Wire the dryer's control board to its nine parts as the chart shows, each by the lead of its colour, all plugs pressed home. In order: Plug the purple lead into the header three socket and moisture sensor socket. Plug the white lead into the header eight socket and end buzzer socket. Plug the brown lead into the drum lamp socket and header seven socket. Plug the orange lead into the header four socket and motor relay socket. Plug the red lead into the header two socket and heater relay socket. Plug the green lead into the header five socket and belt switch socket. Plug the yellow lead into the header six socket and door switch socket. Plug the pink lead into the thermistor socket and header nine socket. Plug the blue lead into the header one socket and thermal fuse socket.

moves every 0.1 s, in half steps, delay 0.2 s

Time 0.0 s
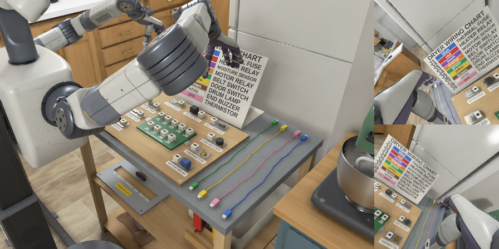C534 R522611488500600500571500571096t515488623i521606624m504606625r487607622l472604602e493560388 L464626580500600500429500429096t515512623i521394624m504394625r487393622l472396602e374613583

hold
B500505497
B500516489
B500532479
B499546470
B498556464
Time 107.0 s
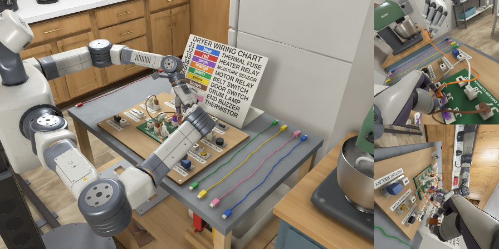C534 R512659476554565554429501571005t516532624i516559625m507545565r490542558l478541553e455638373 L492683524488598482430504572002t516464624i515440625m506455563r490457556l478458551e407635579

L498526499498500499500
L497522501498496499500
L497522498500494500500
L498522499501502503500
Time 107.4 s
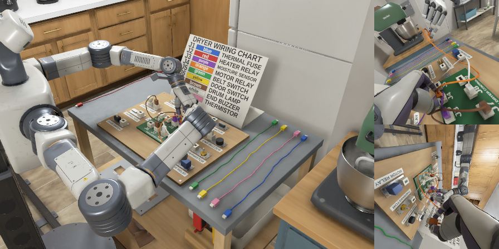C534 R512659476554565554429501571005t516532624i516559625m507545565r490542558l478541553e455638373 L492684524490598481430507571002t516464624i515439625m506455563r490457556l478458551e406636581

L498522499501510503500t504468485e508506491
L498522499501512503500
hold
hold
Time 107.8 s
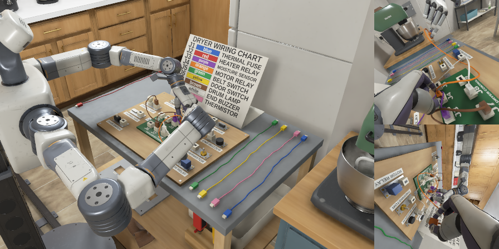C534 R512659476554565554429501571005t516532624i516559625m507545565r490542558l478541553e455638373 L492684524490597480430508571001t516463624i515439625m506455563r490457556l478458551e406637581

hold
L499516497503500504500t501483494i503518494
L501510498506498506500t500501500i500501500
L502506497508496507500t500502500i500498500
L502500497508494507500t500504500i500496500
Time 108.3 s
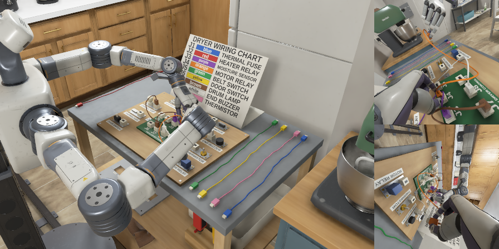C534 R512659476554565554429501571005t516532624i516559625m507545565r490542558l478541553e455638373 L492684524489597480432507573002t516463624i515439626m506455563r490457556l478458551e407636580

Lt500504500i500496500
L500494500
Lt500502500i499500500m500500501
Lt500502500m500499503r500500503l500501501
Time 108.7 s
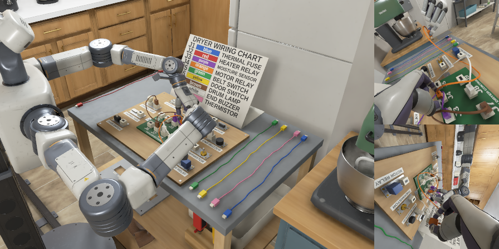C534 R513659476554565554429501571005t516532624i516559625m507545565r490542558l478541553e455638373 L493684524486598484429501571008t516468624i515435626m506455563r490457556l478458551e408634578

Lt499502500m500501506r500502506l501502505
Li500501499m500503506r500504505l500502504
Lm500502506r500502505l501501506
L500498500i500501500m500499504r500499503
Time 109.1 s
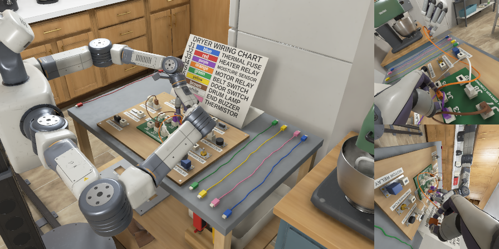C534 R513659476554565554429501571005t516532624i516559625m507545565r490542558l478541553e455638373 L492684524486598484429501571011t516470624i515434626m506455566r490457559l478459552e408634578

L502492501m500499504r500499503l501500504
L503478502r500500502l500500502
L505464503
R496500500 L503452506r500501501
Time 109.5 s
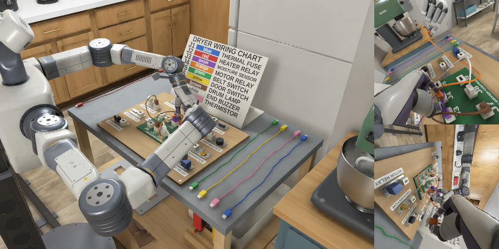C534 R513659476554565554429501571005t516532624i516559625m507545565r490542558l478541553e455638373 L492683524486598484429501571010t516471624i515435626m507456572r490459564l479461558e408634578

R487502499 L503444511501500498500
R469504499 L496448519506500494500
R445504497 L488456530512500491500e478460522
R422506496 L481468538517500486500e468456533
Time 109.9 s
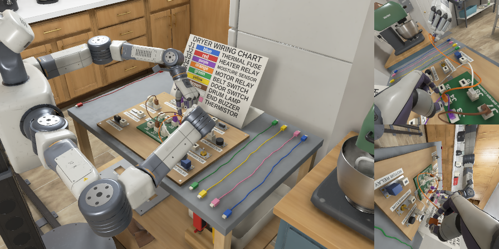C534 R512659476554565554429501571005t516532624i516559625m507545565r490542558l478541553e454638373 L493675525486598484429502571010t516471624i515435626m507456574r490460566l478461559e408630578

R406510496 L476478544518500485500
R409524495 L476490539515500485500
R424540496e454498472 L482496531513500489500
R449556497 L490498517
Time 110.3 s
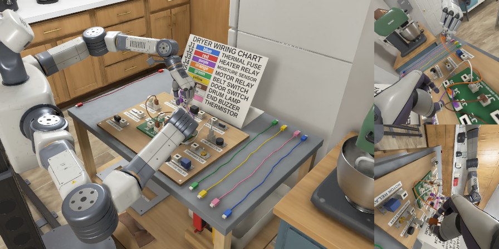C534 R498661475555565553429501571005t516532624i516559625m507545565r490542558l478541553e447637367 L491668532495600494430501571010t516471624i515435626m507456574r490460566l478461559e402622583

R474568497 L497498505504500497500
R492570498
R498562499
R500544500t501507499i501492498m500499501
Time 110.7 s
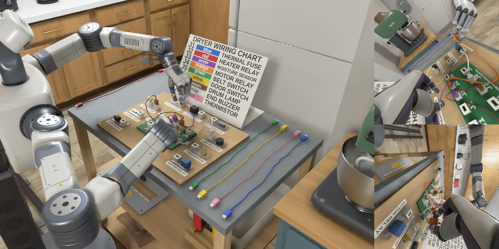C534 R487670475555564554429501571005t516532624i516559625m507545565r490542558l478541553e439636363 L488667536500600500429500571010t516471624i515435626m507456574r490460566l478461559e398620587

R500526500i501493498
R500512500
hold
R500502500
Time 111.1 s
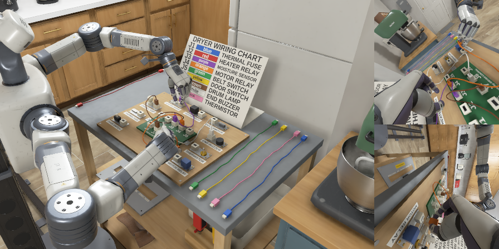C534 R487680475554565554429501571004t516532625i516559626m507544566r490542558l478541553e440636363 L488667536500600500429500571010t516471624i515435626m507456574r490460566l478461559e398620587

hold
hold
R499508502504500497500
R498514503505500496500
R499516502
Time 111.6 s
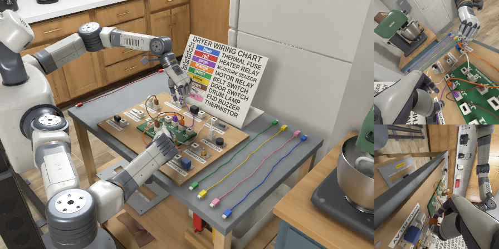C534 R487680475554565554429501571004t516532625i516559626m507544566r490542558l478541553e440636363 L488667536500600500429500571010t516471624i515435626m507456574r490460566l478461559e398620587

R499510502
R500508500
R500506500501500503500
R502504501491500511500
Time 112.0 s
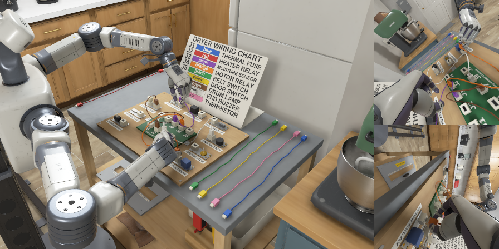C534 R487683475555563555429501571004t516532625i516559626m507544566r490542558l478541553e440636363 L488667536500600500429500571010t516471624i515435626m507456574r490460566l478461559e398620587

R503500504481502522500
R506498506473502528500
R506498506471502532500
R507498504471502532500t502509497i501491497m500501499
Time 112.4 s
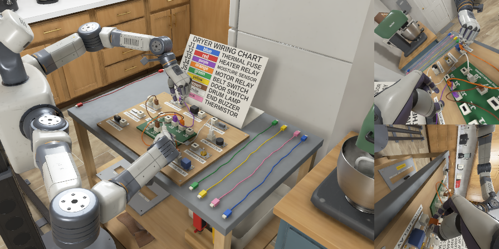C534 R486683475551569552429500571004t515532625i516559626m507544566r490542558l478541553e442636365 L488667536500600500429500571010t516471624i515435626m507456574r490460566l478461559e398620587

R505498503472502530500t503510497i502490497r500501499l500501499
R504498505470502529500t502509498i501492498m500501498
R504498505470502529500t501507498i501493498
R506498506470502529500t501508498i501491497
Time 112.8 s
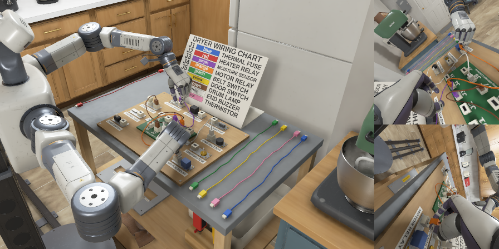C534 R487683475536586536431499572004t516532624i516559626m507545565r490542558l478541553e452638371 L488667536500600500429500571010t516471624i515435626m507456574r490460566l478461559e398620587

R506500506474502527500t502509497i502490496r500500499
R503500504483500518500t501508498i501491497
Rt500507498i501493498l501500500
Rt500509498i501492498
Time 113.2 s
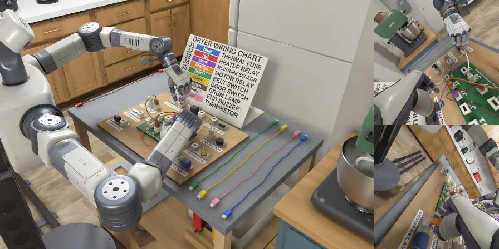C534 R487683476519597518432499573004t516532625i516558625m507545564r490543557l478541552e462641379 L488667536500600500429500571010t516471624i515435626m507456574r490460566l478461559e398620587

Rt500507498i501494498m500500501r500500501
Rl500499501
Ri501493498m500499502r500499501
hold
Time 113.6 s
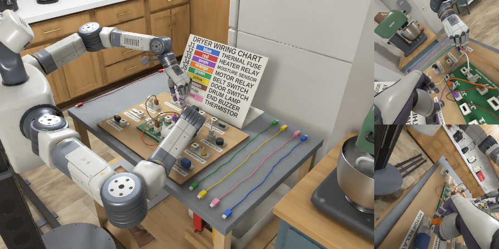C534 R487683476515598515431499573004t515532624i516559626m507545564r490543557l478542552e463641381 L488667536500600500429500571010t516471624i515435626m507456574r490460566l478461559e398620587

R502502501
hold
hold
R500502500
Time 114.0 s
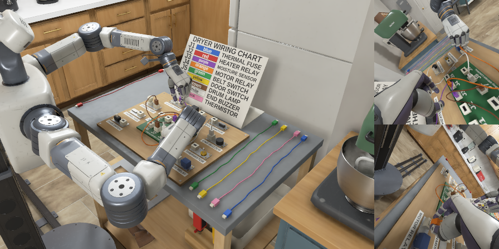C534 R487683476515598515431499573004t514532624i516559626m507544566r490542558l478541553e463641381 L488667536500600500429500571010t516471624i515435626m507456574r490460566l478461559e398620587

hold
hold
hold
R502502497506504506500
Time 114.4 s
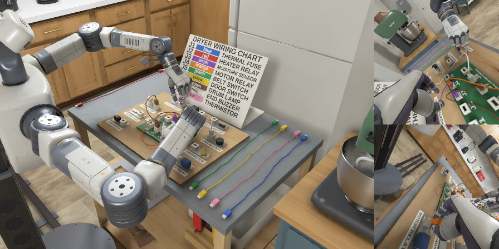C534 R487684476515598515431499573003t514533624i516559626m507544566r490542558l478541553e463641381 L488667536500600500429500571010t516471624i515435626m507456574r490460566l478461559e398620587

R502504497512508511500t501509498i501491497
R502506497514508512500t502511497i502489496m500501499r500501499l501501499
R501508498511506509500t502513496i502487495m500501498
R503510499506502506500t502515496i502485495r500501498l500501499
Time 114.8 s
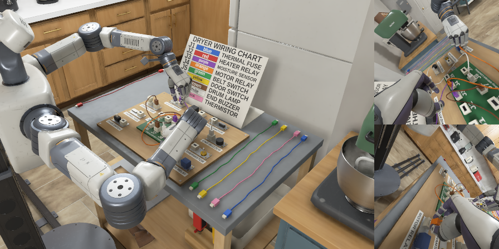C534 R487684476512598518433495574004t514532624i516559626m507544566r490542558l478541553e462641380 L488667536500600500429500571010t516471624i515435626m507456574r490460566l478461559e398620587

R503512499t503517495i503484494m500500498
R503510499501500503500t503519494i503482493
R502510501t503519494i503481493
R502510501502500501500
